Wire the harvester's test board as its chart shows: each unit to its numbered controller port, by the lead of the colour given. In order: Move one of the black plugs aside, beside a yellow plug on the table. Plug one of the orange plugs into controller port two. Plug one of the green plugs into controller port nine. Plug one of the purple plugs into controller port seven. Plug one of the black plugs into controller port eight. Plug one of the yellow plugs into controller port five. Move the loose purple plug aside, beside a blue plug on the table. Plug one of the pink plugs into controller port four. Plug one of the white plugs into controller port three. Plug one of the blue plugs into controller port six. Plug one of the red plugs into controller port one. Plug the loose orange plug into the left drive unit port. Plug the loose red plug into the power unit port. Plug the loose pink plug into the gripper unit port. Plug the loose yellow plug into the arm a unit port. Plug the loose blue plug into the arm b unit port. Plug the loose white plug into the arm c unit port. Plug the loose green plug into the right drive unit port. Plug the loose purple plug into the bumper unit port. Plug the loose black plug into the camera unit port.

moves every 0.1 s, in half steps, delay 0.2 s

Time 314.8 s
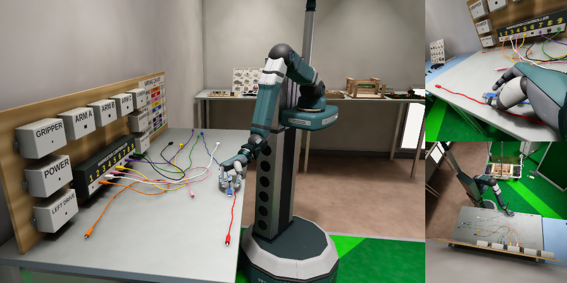C518 R513618481498556417400500502011t515529624i515565625m507544574e567510552

hold
hold
Rt498504500i500495500
R500504500
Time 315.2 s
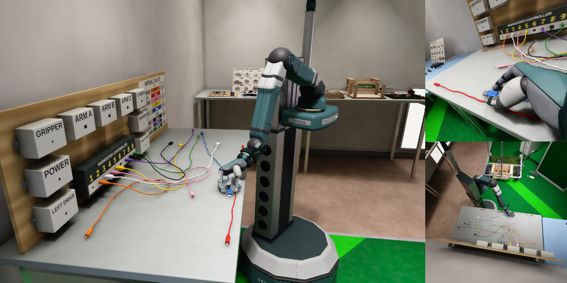C518 R513621480499556417400500502010t517529624i516565625m507544574e566513550

Rt498505500i500495500
Rt498505500i500494500
Rt498506500i501494500
Rt498506498i501495498
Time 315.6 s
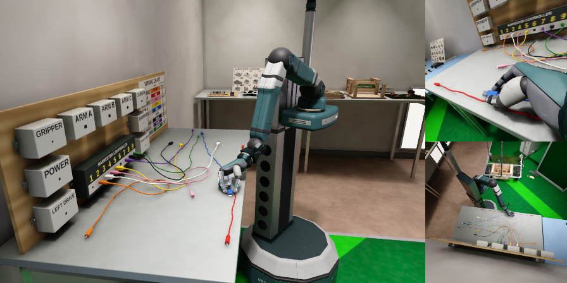C518 R513621480499556417400500501006t517531625i515561626m507544574e566513550

Rt499513496i502488496m500500498
Rt500519494i503483494m500500497
Ri503483494m500500497
Rt499519494m500500497
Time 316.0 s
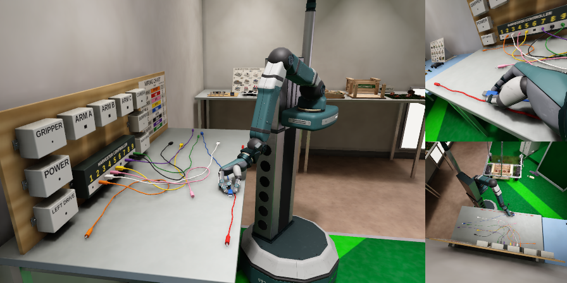C518 R513621480499556417400500501004t517532625i516558626m507544573e566513550

Rm500500497
Rm500500497
Rm500500497
hold
Rm500500497
